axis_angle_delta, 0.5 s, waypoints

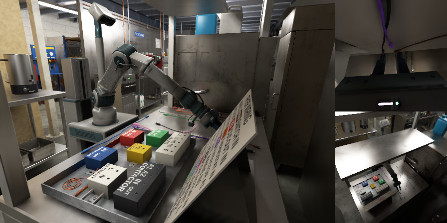R 803 -61 50, 82 -6 -57, 7 100 -1, 28. Base. Camera 866 -839 356, -39 88 -28, 91 41 1

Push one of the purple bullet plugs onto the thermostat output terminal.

position: 0.2 0.0 -0.3; rotation: 0.13 0.15 0.98 0.6; gripper: 2.2
base: 0.0 0.0 0.0
